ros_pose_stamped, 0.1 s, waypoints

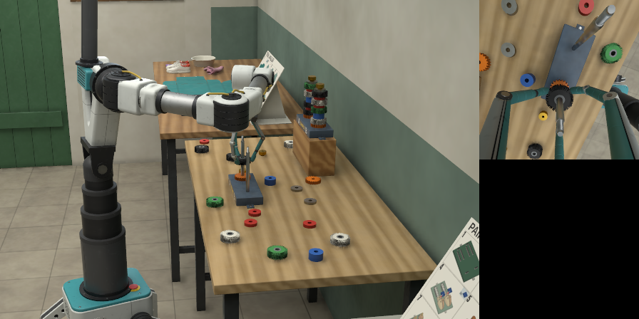R 466 -204 104, 0 0 -100, -88 47 0, 51, tips 0 -30 199, 27 16 199, -28 17 199. Base. Camera -484 -2219 917, 40 85 -34, 91 -42 0
pose: {position: {x: 0.4655, y: -0.2041, z: 0.1041}, orientation: {x: 0.515, y: -0.857, z: 0.001, w: 0.002}}
gripper: {position: 0.0508}
thumb: {thumb_x: 0.0000, thumb_y: -0.0305, thumb_z: 0.1986}
index: {index_x: 0.0274, index_y: 0.0163, index_z: 0.1992}
middle: {middle_x: -0.0285, middle_y: 0.0169, middle_z: 0.1992}
base: {forward: 0.0000, left: 0.0000, turn_left: 0.000}

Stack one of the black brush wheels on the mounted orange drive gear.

pose: {position: {x: 0.4653, y: -0.2046, z: 0.0762}, orientation: {x: 0.515, y: -0.857, z: 0.001, w: 0.000}}
gripper: {position: 0.0365}
thumb: {thumb_x: 0.0000, thumb_y: -0.0124, thumb_z: 0.1943}
index: {index_x: 0.0020, index_y: 0.0016, index_z: 0.1912}
middle: {middle_x: -0.0039, middle_y: 0.0033, middle_z: 0.1921}
base: {forward: 0.0002, left: -0.0008, turn_left: 0.001}
